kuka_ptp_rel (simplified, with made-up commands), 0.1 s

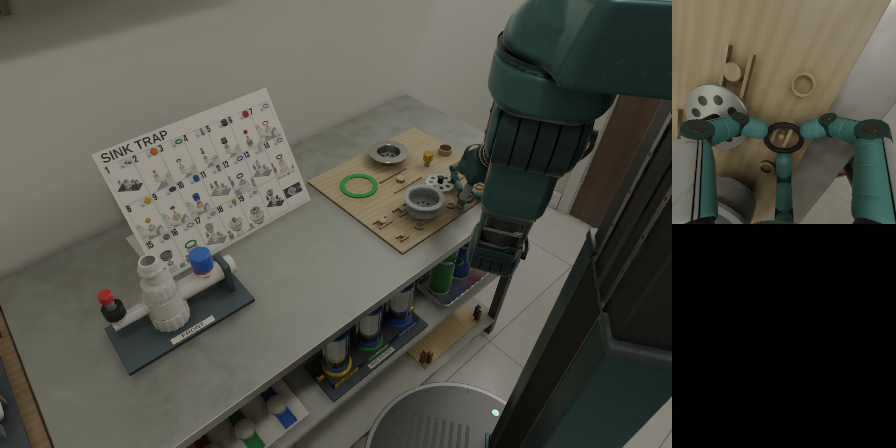R joints 96 15 95 39 -77 130, 118 -454 10, 13 -13 -98, -71 68 -18, 40, tips 0 -28 136, 24 14 136, -24 14 136. Torso joints 654. Base. Camera 171 529 783, 21 -70 -68, -96 -27 -2

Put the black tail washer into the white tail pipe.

PTP_REL {A1 0.00, A2 0.16, A3 0.70, A4 -0.12, A5 -0.67, A6 0.54}
GRIP(24.1)
